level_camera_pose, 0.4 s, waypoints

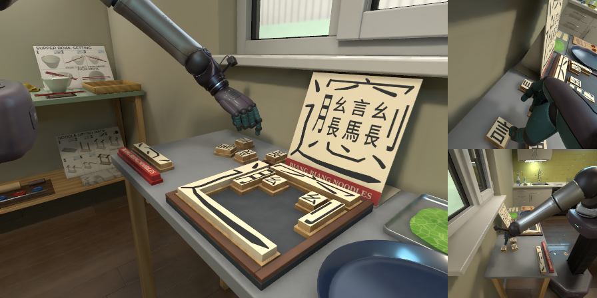R 68 218 760, 23 94 23, 71 0 -70, 34, tips 15 13 124, 15 80 126, 7 44 74, -10 40 66, -22 39 59. Base. Camera 288, 0 35 94, 100 1 0
R517555440523594523571500430034t500500500i500500500m500500500r500500500l500500500 B500500500

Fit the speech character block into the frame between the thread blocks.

R514560449533591524560500420034i500501500l500500499
